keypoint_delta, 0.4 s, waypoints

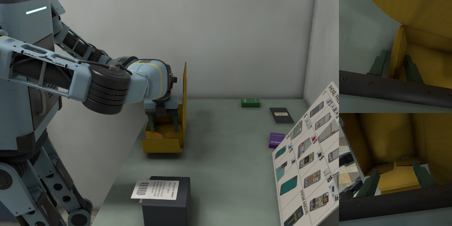R -49 494 978, 2 99 13, 99 -1 -10, 73. L -12 545 1192, 50 86 -5, -9 -1 -100, 39. Base. Camera 577, -3 41 91, 100 6 0

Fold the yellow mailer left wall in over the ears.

R499511499503500498494501499 L502505506502501530497501471 B500500500
